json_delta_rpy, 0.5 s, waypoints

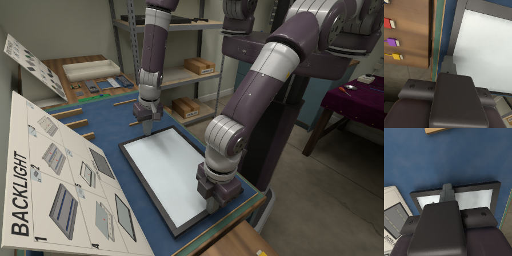R 473 -281 871, 4 -16 -99, -97 25 -8, 0. L 571 89 869, 0 0 -100, -26 -97 0, 0. Base. Camera 841 212 1306, -66 -50 -57, -63 78 5

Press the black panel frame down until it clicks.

{"right": {"position": {"x": -0.6, "y": 0.5, "z": -8.8}, "rotation": {"roll": 0.0, "pitch": 0.1, "yaw": 0.0}}, "left": {"position": {"x": -0.7, "y": 0.5, "z": -9.4}}}
